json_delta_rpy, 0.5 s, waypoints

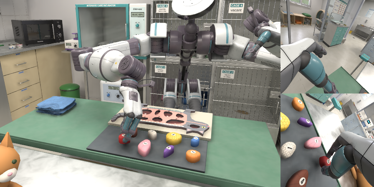R 860 -284 55, 12 -31 -94, 95 32 1, 14, tips 21 33 153, 23 81 154, 9 54 88. L 651 252 311, 61 -43 -66, -61 -79 -5, 119, tips 21 13 152, 30 -130 154, 6 -130 154. Camera 1588 -154 473, -94 -9 -33, -10 99 0

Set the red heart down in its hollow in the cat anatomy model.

{"right": {"position": {"x": -60.3, "y": 51.6, "z": 32.7}, "rotation": {"roll": -0.2, "pitch": -0.1, "yaw": 26.0}, "grip": 0.00, "thumb": {"thumb_x": 0.5, "thumb_y": 8.1, "thumb_z": -1.6}, "index": {"index_x": 1.0, "index_y": -7.8, "index_z": -2.0}, "middle": {"middle_x": 0.1, "middle_y": -0.1, "middle_z": -7.3}}, "left": {"position": {"x": -0.4, "y": 0.2, "z": 0.4}}}
